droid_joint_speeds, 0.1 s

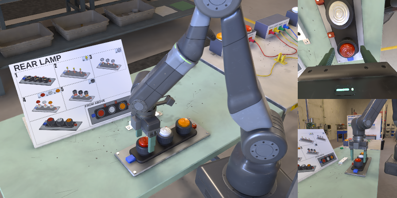R joints -57 31 114 0 35 139, 305 254 931, 0 -1 -100, -99 -14 0, 73. Torso joints 504. Base. Camera -429 561 1700, 74 -32 -60, -38 -92 2

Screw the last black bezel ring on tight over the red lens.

[0.00, -0.42, -0.15, 0.00, 0.58, 0.00, 0.33, -0.001, 0.000, 0.000, 0.00]
